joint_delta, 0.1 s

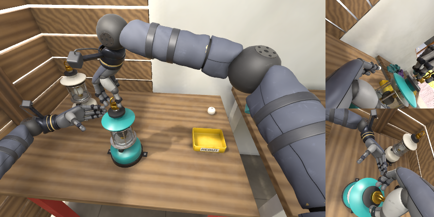R joints 102 7 -86 74 92 -78 21, 548 82 1052, -17 -19 -97, 65 71 -25, 42, tips 15 18 125, 24 75 125, 6 75 125, -10 40 66, -21 39 60. L joints 52 38 -50 52 150 -76 -8, 595 179 952, -48 -88 -1, -88 48 0, 96, tips 15 12 123, 21 -106 124, 4 -106 125, -13 -107 122, -28 -104 102. Torso joints 648. Base. Head -9 41. Camera 134 -14 1368, 75 -12 -66, -16 -99 0

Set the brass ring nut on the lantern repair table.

R501538489580438546626501t500500500m500501500r500500500l501500499 B500500500 E501500
